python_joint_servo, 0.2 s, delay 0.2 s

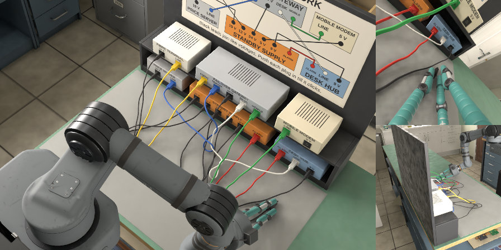R joints -14 93 100 93 89 90 -129, 534 -270 22, 92 -18 -34, 33 -7 94, 21. Torso joints 915. Base. Camera -143 -462 1257, 48 36 -80, 63 -77 4
arm.servo_j([-0.239, 1.620, 1.747, 1.627, 1.556, 1.576, -2.257])
arm.gripper.move(0.021)
torso.move(0.915)
base.move(0.000, 0.000, 0.000)

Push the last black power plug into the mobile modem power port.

arm.servo_j([-0.232, 1.581, 1.769, 1.585, 1.587, 1.569, -2.233])
